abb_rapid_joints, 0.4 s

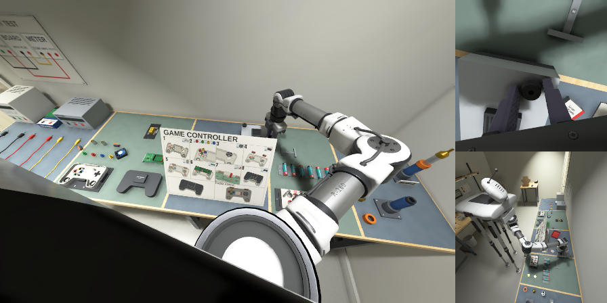R joints 42 94 -103 86 -85 77 93, 812 2 73, 0 0 -100, -76 -65 0, 31. Torso joints 675. Base. Head 21 54. Camera 239 26 657, 56 21 -80, 35 -94 0
MoveAbsJ [41.8,94.2,-103.1,86.2,-84.9,77.0,93.0], vmax, fine, tool0;
g_MoveTo 31.4;
Set_torso [674.6];
Set_base [0.0,0.0,0.0];
Set_head [20.5,53.5];

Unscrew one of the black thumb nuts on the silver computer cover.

MoveAbsJ [41.6,95.3,-104.4,86.2,-83.4,75.7,137.3], vmax, fine, tool0;
g_MoveTo 13.4;
Set_base [-0.2,0.0,0.0];
